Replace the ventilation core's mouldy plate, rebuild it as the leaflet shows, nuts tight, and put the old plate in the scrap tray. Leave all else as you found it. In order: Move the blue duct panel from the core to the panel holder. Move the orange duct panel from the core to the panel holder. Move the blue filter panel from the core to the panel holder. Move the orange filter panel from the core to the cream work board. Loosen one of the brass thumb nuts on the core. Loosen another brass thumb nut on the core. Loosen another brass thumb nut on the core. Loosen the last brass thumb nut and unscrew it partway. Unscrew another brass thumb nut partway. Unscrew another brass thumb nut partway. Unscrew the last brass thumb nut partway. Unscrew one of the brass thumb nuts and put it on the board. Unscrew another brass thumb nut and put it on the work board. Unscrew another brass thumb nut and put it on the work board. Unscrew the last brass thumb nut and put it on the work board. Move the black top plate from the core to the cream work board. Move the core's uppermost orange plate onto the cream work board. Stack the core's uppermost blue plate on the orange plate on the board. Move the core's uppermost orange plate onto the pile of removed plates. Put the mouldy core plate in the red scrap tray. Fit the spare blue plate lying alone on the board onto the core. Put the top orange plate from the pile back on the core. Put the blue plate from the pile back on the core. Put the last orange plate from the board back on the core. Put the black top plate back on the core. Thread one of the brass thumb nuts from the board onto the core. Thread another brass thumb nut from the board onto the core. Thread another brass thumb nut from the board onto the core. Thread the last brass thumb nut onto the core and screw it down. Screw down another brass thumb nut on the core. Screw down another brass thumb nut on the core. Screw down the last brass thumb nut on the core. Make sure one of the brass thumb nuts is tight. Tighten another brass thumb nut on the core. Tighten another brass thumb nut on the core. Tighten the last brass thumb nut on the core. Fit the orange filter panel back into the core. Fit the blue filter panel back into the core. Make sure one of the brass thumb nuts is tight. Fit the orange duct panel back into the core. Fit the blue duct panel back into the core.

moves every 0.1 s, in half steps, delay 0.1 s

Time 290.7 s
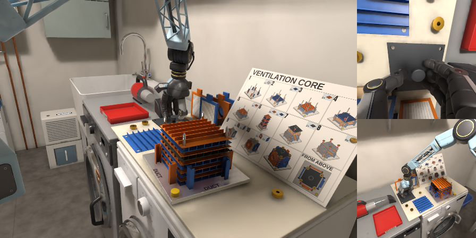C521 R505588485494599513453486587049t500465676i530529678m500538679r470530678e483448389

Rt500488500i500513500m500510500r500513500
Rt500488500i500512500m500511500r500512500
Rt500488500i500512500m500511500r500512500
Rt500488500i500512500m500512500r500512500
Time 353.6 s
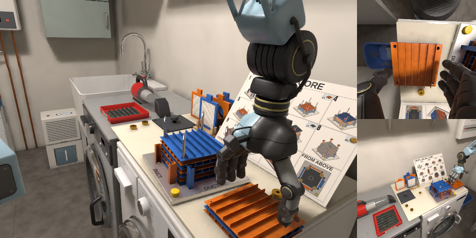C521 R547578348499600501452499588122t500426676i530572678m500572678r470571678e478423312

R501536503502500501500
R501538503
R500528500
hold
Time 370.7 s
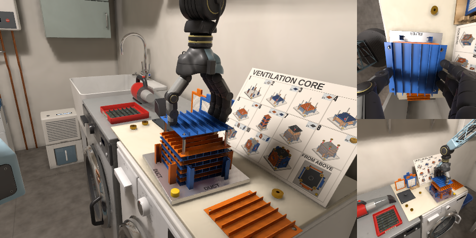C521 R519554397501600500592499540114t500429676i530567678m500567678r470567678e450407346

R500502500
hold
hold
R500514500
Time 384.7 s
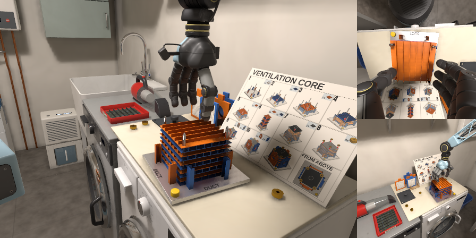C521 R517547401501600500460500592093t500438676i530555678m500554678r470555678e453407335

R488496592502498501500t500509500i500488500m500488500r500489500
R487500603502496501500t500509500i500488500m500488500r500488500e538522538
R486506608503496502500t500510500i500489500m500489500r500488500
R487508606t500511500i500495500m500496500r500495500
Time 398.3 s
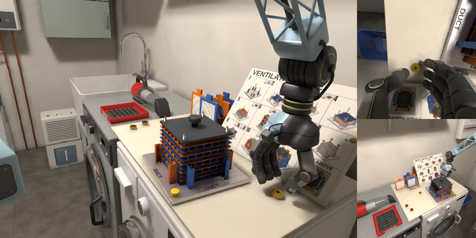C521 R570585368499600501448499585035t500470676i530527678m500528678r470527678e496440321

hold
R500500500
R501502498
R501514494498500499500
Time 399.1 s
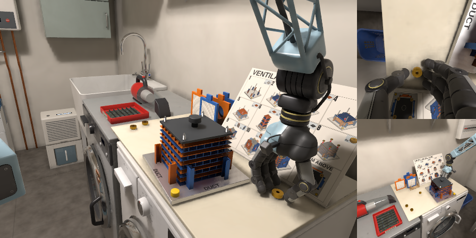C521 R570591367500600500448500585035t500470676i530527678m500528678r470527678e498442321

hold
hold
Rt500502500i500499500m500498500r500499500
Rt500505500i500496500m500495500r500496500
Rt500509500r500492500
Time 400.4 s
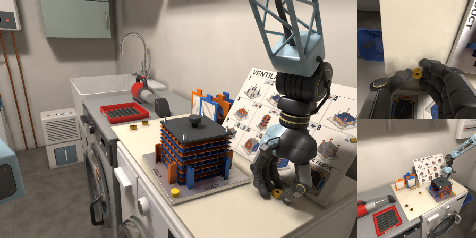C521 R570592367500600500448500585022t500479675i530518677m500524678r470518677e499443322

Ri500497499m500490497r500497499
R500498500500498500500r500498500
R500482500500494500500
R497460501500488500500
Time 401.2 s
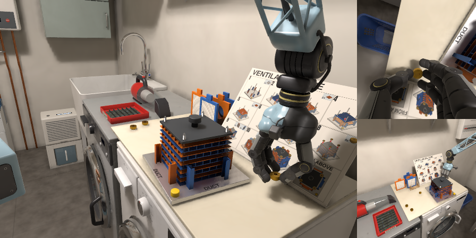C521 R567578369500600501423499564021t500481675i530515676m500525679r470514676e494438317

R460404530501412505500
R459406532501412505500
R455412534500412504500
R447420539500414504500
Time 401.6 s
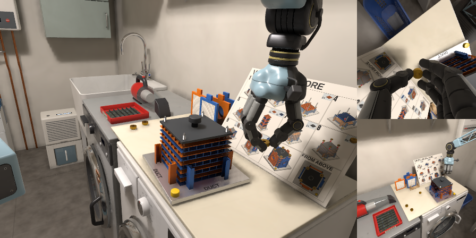C521 R559558375497600500400497505021t500481675i530515676m500525679r470514676e486431310

R440440544499420506500
R440460544497428505500
R444480541498440503500
R449494535500450504500e502504497
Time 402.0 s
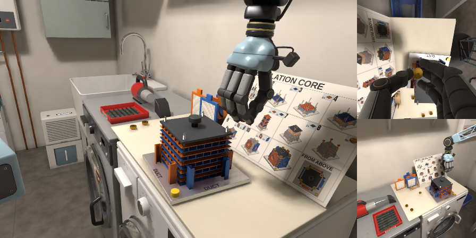C521 R546546384496600496413495450021t500481674i530515676m500525679r470514676e481426308

R464506526501460503500t500507498i500499500m500488496e511512493
R476516518499470502500e522522485
R487524511499482502500e531532479
R496528502e525528485
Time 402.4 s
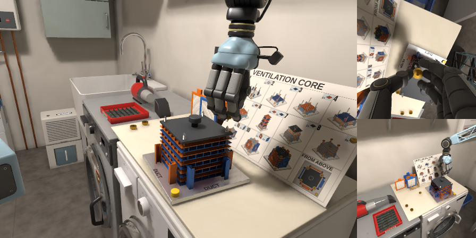C521 R539548389496600495430493429021t500481675i530514676m500525679r470514676e483428307

R501518498e513514494
hold
hold
hold
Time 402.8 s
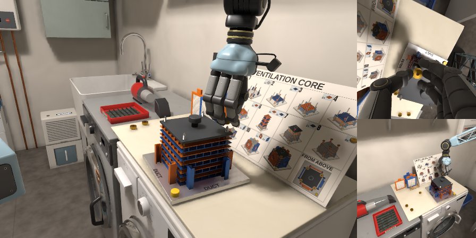C521 R539551389495600495431493428021t500480675i530514676m500525679r470514676e486432305

hold
R502502501
R504504500
R507504500503500499500
R505502499
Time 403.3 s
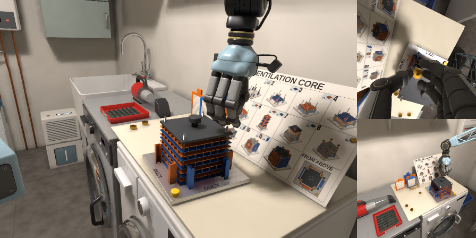C521 R540552389495600495431493428021t500480675i530514676m500525679r470514676e486432305

R503504499
R502508501m500487496
R499510502
R500510500
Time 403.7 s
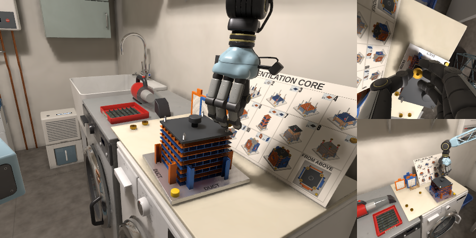C521 R540553389496600496431494428021t500480675i530514676m500525679r470514676e487433304

R500510500
R500510500
R500510500
R500510500
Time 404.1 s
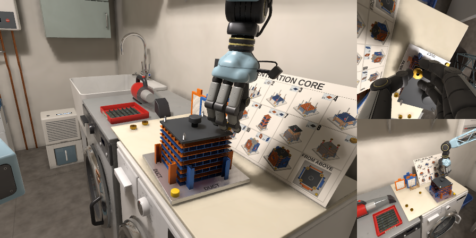C521 R540555389496600496431494428021t500481675i530514676m500525679r470514676e488434305

R500510500
R500510500
hold
R500500500
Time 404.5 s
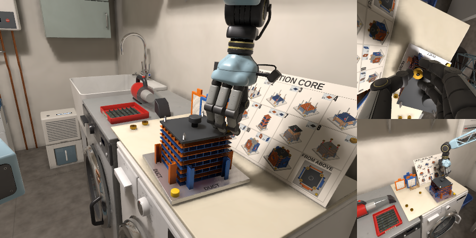C521 R540557389496600496431494428020t500481675i530514676m500525678r470514676e489434305

hold
hold
R502500501
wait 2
R501500498502522497500
R502500497503546495500
R502500497503572495500
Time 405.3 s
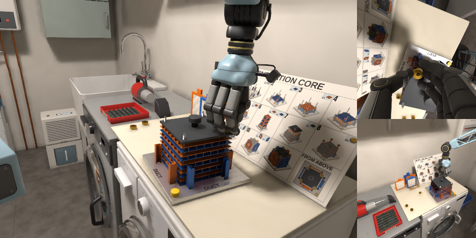C521 R540556389496600497424495436021t500481675i530514676m500525679r470514676e488433305

R503500495503590495500
R501500494503596495500
R500500496501596494500t500506498m500485495r500499500
R500500496500596496500
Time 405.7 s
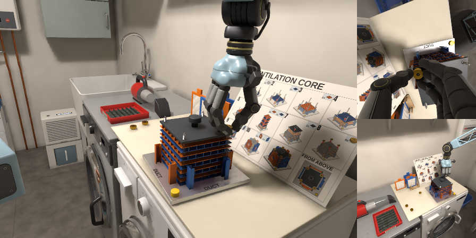C521 R540557388499600500400499494021t500481675i530514676m500525678r470514676e481426311

R500500496499598497500e473474538
R500500496500600500500
R500500496500600500500
R500500496500600500500
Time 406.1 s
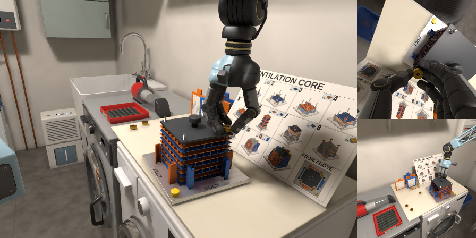C521 R540557387500600500421500562021t500481675i530514676m500525678r470513676e475420319

R500500496500600500500
R498500496500600500500
R498500496500598500500
R499500497500596500500
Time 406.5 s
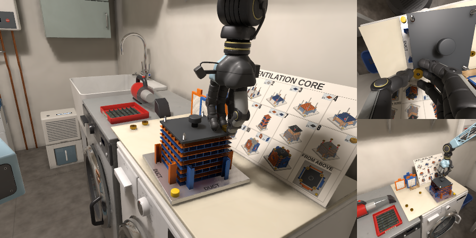C521 R539557387500600501483499599021t500481675i530514676m500525678r470513676e470416327

R499498497498596499500
R498500499498596499500e482492531
R498500499500596500500
R498498499500596500500
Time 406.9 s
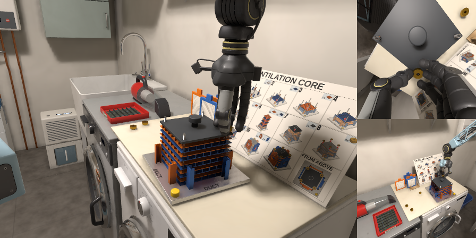C521 R538557388500600500551500586021t500481675i530514676m500525678r470513676e465414335

R498500499500594500500
R498500499500594500500
R500498500500596500500
R499500502500596500500
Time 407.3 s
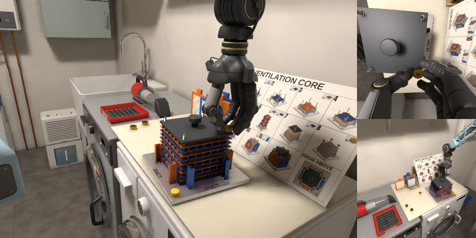C521 R538557388500600500594499533021t500481675i530514676m500525678r470513676e462412342

R499500502500596500500
R500498500500596500500
R502498501500596500500e493500524
R502500501502596501500
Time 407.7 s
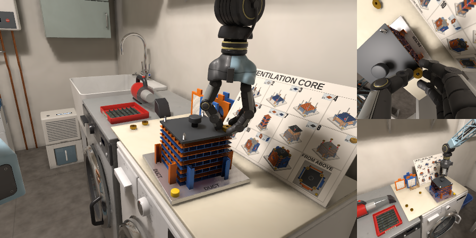C521 R538556389501600500593499464021t500480675i530514676m500524678r470513676e459412348

R502500501502596501500
R502498501500594500500
R502500501500594500500
R503500502500594500500
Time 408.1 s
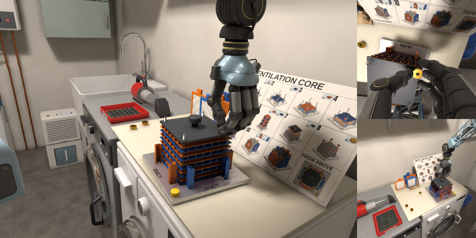C521 R539557389500600500548500412021t500480675i530514676m500524678r470513676e457412354

R503498502500594500500
R504500500500594500500
R504500500500594500500
R503500499500594500500e492504526
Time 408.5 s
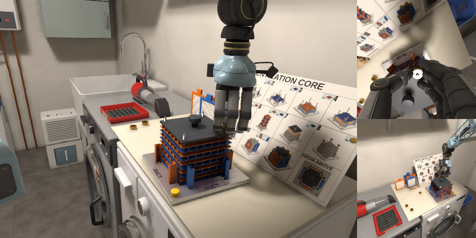C521 R539557389500600500479500402021t500480675i530514676m500524678r470513676e455413360

R504500498500594500500
R504500498502594501500
R504500498500594500500
R504500498500588500500
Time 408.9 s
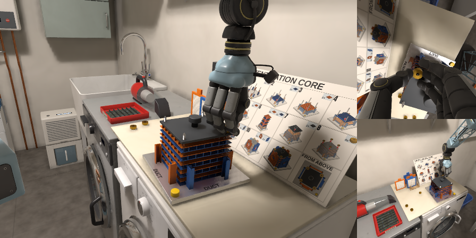C521 R540557388500600501421501439021t500480675i530514676m500524678r470513676e453413366

R503500499500554500500
R503498499500520500500
hold
hold
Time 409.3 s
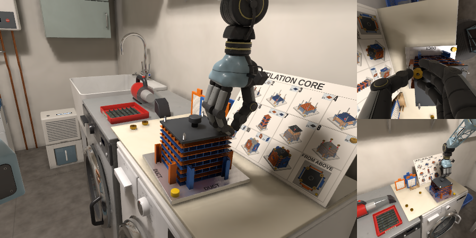C521 R540556388500600500405500469021t500480675i530514676m500524678r470513676e451414371

R500500500500500500500t500507498i500499500
hold
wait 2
Rt500506498m500487496
Rt500503499m500495499
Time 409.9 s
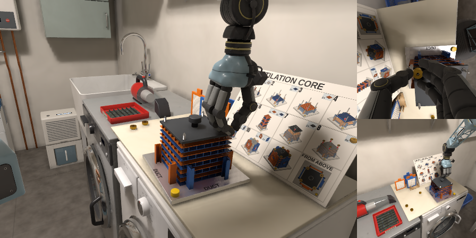C521 R540556388500600500405500469021t500480676i530513676m500524678r470513676e451414371

Rt500499500m500501500
Ri500501500r500501500
Rt500499500i500502500r500502500
Rt500499500m500500499
Rt500497500i500503500m500502500r500503500
Rt500492500i500508501m500506500r500508501
Rt500492500i500511501m500507500r500511501
Ri500510502m500504500
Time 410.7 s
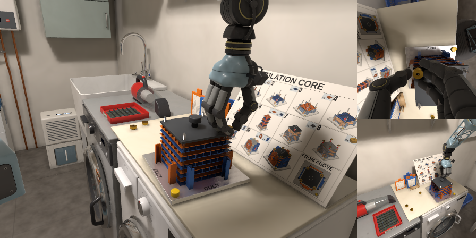C521 R540556388500600500405500469029t500476676i530517676m500528678r470517676e451414371

Rm500500499r500506501
Ri500503501m500497500
R500498500m500497500r500502501
R500484500500498500500i500501500m500497500e491498504
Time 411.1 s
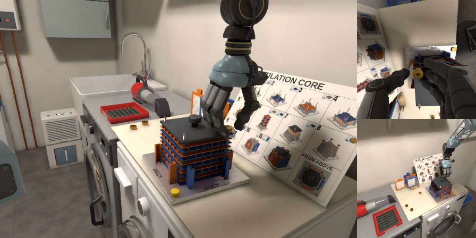C521 R540556388500600500405500469038t500470676i530526678m500531678r470526678e451414371

R502468501500496500500m500497500e479494509
R496460507500486500500e476490502
R491464516500470500500
R480470530500450500500
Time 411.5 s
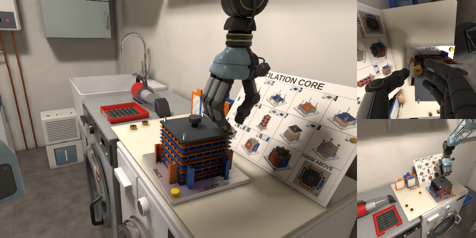C521 R540551389500600500407500464034t500470676i530527678m500528678r470527678e448413371

R469476545498436499500
R458482561498422499500
R450488570500410500500
R447494576500406500500
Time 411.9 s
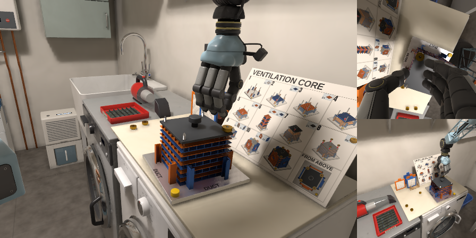C521 R533546398501600500432500427034t500470676i530527678m500527678r470527678e443410368

R445498575500404500500
R446504577500404500500
R447508576500404500500
R448516574500404500500
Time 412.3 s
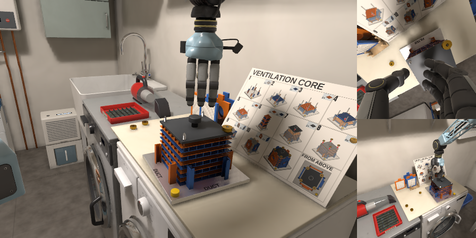C521 R522545414501600500497500400034t500470676i530527678m500527678r470527678e440408367

R448524574500404500500
R449532572501404503500e518510513
R450534570501404503500e524514514
R451536569500406500500e522516517
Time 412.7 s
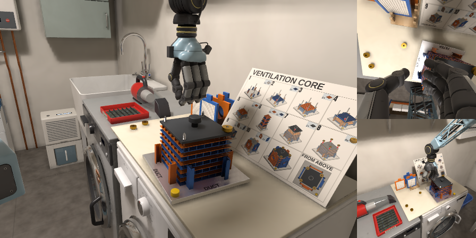C521 R511550430500600500564499423034t500470676i530527678m500527678r470527678e441410370

R451538569501406498500
R451540569502404501500
R453540570502404501500
R454540568502404501500
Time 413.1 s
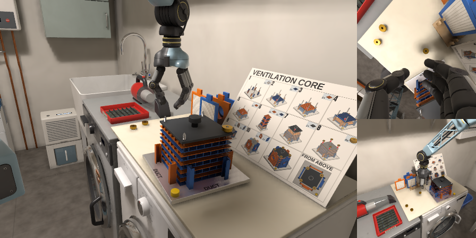C521 R500558445500600499599499485034t500470676i530527678m500527678r470527678e446414375

R451540569500404500500
R451540569500404500500
R453540570502406501500
R454540568502406501500
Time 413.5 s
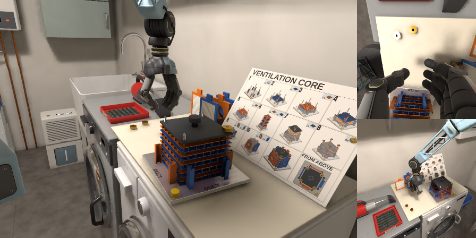C521 R490567459500600499584500554034t500470676i530527678m500527678r470527678e452420382

R455542566501406498500e538542534
R455540562501412498500e537542533
R462538554502420501500e530542531
R469536545502430501500e525538528
